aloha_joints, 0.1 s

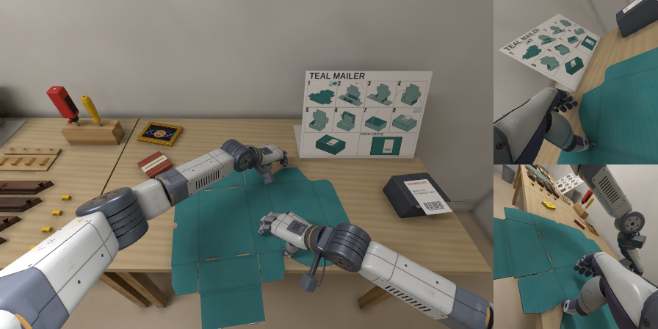R joints 13 45 -50 120 31 -40 9, 410 -76 24, 15 19 -97, 63 74 24, 64, tips 17 10 125, 21 90 126, 4 89 125, -12 90 122, -27 91 108. L joints 55 7 -72 56 59 -29 -7, 663 -95 25, 16 -19 -97, -62 74 -25, 68, tips 17 -7 125, 21 -89 126, 4 -90 125, -12 -90 122, -28 -91 108. Torso joints 692. Base. Head 0 48. Camera 127 0 652, 67 0 -74, 0 -100 0
[0.959, 0.117, -1.258, 0.975, 1.036, -0.513, -0.121, 0.70, 0.017, -0.007, 0.125, 0.021, -0.089, 0.126, 0.004, -0.090, 0.125, -0.012, -0.090, 0.122, -0.028, -0.091, 0.108, 0.218, 0.793, -0.875, 2.102, 0.539, -0.695, 0.164, 0.67, 0.017, 0.010, 0.125, 0.021, 0.090, 0.126, 0.004, 0.089, 0.125, -0.012, 0.090, 0.122, -0.027, 0.091, 0.108, 0.692, 0.000, 0.000, 0.000, 0.002, 0.838]

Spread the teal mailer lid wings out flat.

[0.940, 0.181, -1.252, 1.038, 1.044, -0.517, -0.129, 0.78, 0.017, 0.000, 0.124, 0.021, -0.088, 0.126, 0.004, -0.090, 0.125, -0.012, -0.090, 0.122, -0.027, -0.091, 0.109, 0.232, 0.850, -0.877, 2.080, 0.604, -0.633, 0.129, 0.72, 0.011, 0.005, 0.124, 0.020, 0.090, 0.126, 0.004, 0.088, 0.125, -0.012, 0.090, 0.122, -0.027, 0.092, 0.108, 0.692, 0.000, 0.000, 0.000, 0.003, 0.838]
